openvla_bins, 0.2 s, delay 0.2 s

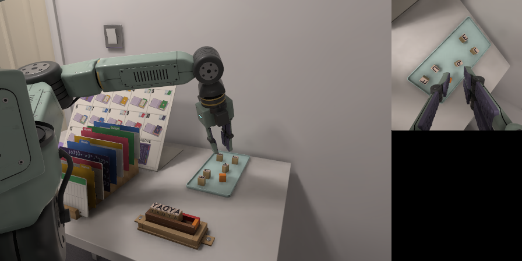R 72 41 717, 18 78 60, 90 -38 21, 27. Base. Camera 387, 0 -94 -33

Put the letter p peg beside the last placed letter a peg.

133 136 143 102 93 126 57 128 128 128
